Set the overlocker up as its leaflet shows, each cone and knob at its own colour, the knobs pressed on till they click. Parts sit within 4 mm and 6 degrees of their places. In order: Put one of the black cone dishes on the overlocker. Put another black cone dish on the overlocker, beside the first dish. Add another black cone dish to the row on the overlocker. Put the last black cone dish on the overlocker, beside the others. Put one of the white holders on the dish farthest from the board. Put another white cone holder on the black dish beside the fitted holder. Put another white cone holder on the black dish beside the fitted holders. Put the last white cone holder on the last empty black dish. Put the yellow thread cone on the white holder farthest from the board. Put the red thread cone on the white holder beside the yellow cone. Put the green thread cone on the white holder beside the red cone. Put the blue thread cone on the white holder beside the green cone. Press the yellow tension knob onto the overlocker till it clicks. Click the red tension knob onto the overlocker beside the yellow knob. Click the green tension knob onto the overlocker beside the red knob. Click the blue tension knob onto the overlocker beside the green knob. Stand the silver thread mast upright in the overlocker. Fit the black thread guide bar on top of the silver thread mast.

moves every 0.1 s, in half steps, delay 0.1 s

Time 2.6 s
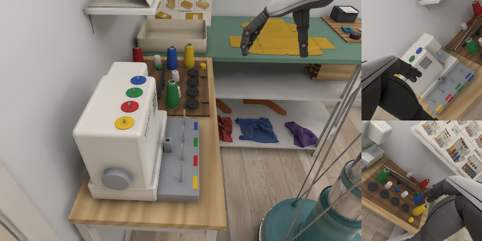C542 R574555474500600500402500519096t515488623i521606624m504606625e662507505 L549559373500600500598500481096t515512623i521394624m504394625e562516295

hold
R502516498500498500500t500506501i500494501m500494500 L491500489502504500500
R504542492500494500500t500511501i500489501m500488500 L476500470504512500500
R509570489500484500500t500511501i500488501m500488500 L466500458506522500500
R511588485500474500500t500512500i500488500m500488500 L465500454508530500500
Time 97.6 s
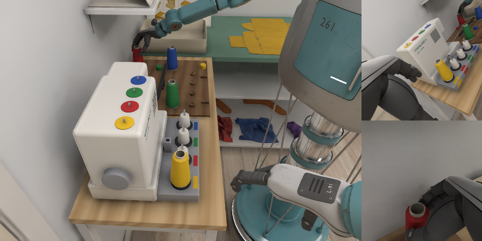C542 R449632520449577462440500580039t515519624i521572626m504573625e556569515 L537592304492596526582521447096t515512623i521394624m504394625e628563284

Rt500510498i499494498m500497499
R502498498t501518496i499489497m500494499
R513480485t501520496i499487497m500494499
R526460470t501519496i499486497m500493499
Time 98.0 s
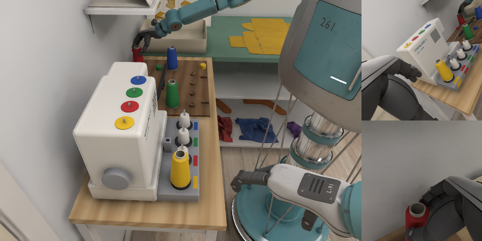C542 R450632520449577462440500580037t515520624i521571625m504573625e556569515 L537592304492596526582521447096t515512623i521394624m504394625e628563284

R543446449500496500500m501493498e550480539
R554444431500492500500e554476539
R557446419500488500500e550478531
R555450417498484500500e545484523
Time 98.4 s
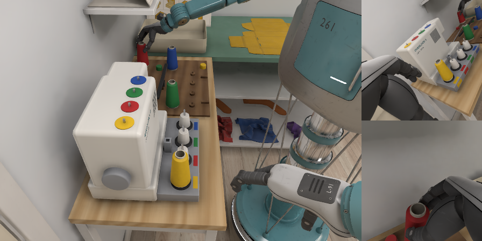C542 R458622510450577461438500579036t515521624i521571625m504572625e566566522 L537592304492596526582521447096t515512623i521394624m504394625e628563284

R555454413498482500500e537486518
R554456411498482500500e529488514
R550460407500482500500e519492509
R546462405500482500500e508496504
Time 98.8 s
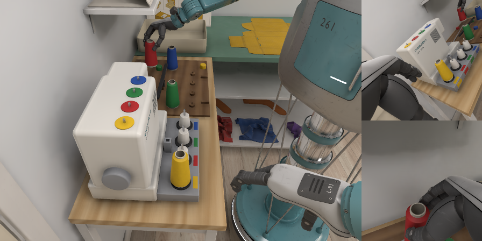C542 R470612492455577455430500571036t515520624i521570625m504572625e575563526 L537592304492596526582521447096t515512623i521394624m504394625e628563284

R542466402498480500500e498496502
R538468400498480500500e486496499
R534472398500480498500
R532474396500480498500
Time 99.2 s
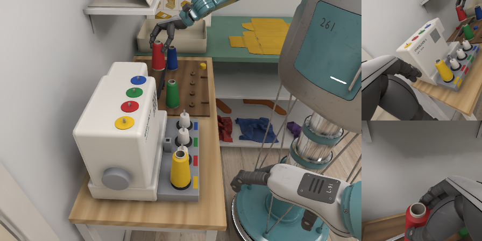C542 R480604469462577449420500560036t515520624i521570625m504572625e573563526 L537592304492596526582521447096t515512623i521394624m504394625e628563284

R528476396498478500500
R528480396498480500500
R527484393500480500500
R525486391500480500500e453538453
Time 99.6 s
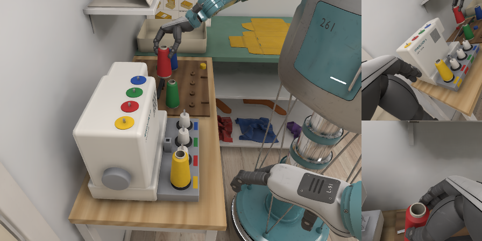C542 R487599447470577444412500548036t515520624i521570625m504572625e564568520 L537592304492596526582521447096t515512623i521394624m504394625e628563284

R523488391498480500500
R523490391498482500500
R525494391500482500500
R525496391500482500500
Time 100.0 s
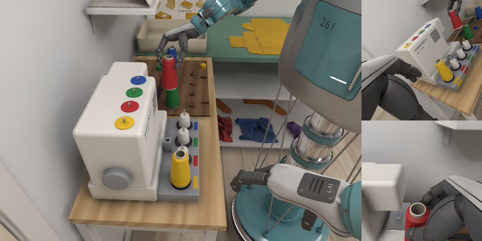C542 R492597423477577440407500536036t515520624i521570625m504572625e556579505 L537592304492596526582521447096t515512623i521394624m504394625e628563284

R525502391500484500500e469542416
R527504391498486500500
R525506391498488500500t502520495i500487497m500494498
R525510391500492498500
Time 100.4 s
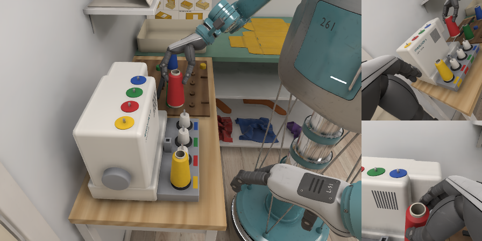C542 R496597403483577438404500526036t515520624i521570625m504572625e551586491 L537592304492596526582521447096t515512623i521394624m504394625e628563284

R521516393e490528399
R516522395e496520404
R507526410e499512420
R500524430
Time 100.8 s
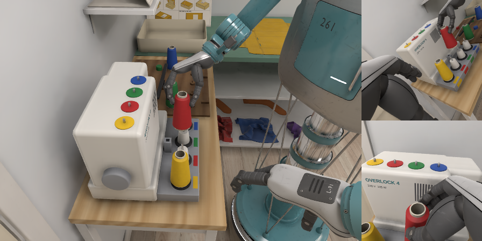C542 R501601380486577438403501523036t515521624i521571625m504572625e549592470 L537592304492596526582521447096t515512623i521394624m504394625e628563284

R498516462
hold
hold
R500500502
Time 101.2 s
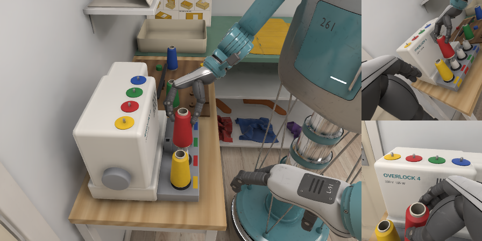C542 R501604371486577438403501523036t515521624i521571625m504572625e549593461 L537592304492596526582521447096t515512623i521394624m504394625e628563284

R500500500
R500502500
R498506500502500500500
R496512500504500500500
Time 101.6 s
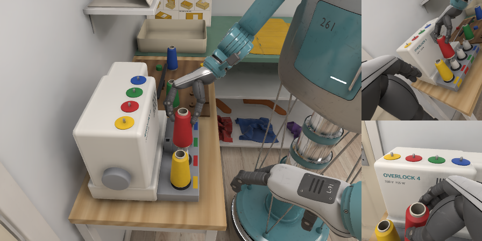C542 R501605371486578438403501523036t515521624i521571625m504572625e549593461 L537592304492596526582521447096t515512623i521394624m504394625e628563284

R498514500
R500520500
R500528500
R500536500
